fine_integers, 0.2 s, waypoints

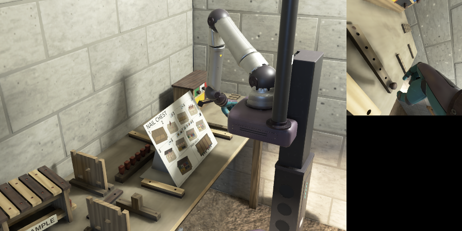R 295 -264 71, -46 -10 -88, 20 -98 0, 21, tips 15 22 124, 15 72 126, 7 44 74, -10 41 66, -21 39 59. Base. Camera -397 1360 930, 50 -75 -43, -84 -54 -3
29525,-26438,7091,29806,3036,-7524,2087,1486,2191,12415,1523,7182,12558,670,4373,7363,-974,4054,6580,-2127,3853,5945,0,0,0

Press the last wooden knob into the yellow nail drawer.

29189,-26066,7070,29694,3064,-7932,2038,1485,2201,12416,1513,7222,12553,668,4339,7315,-978,4088,6579,-2072,3855,5888,14,21,-2
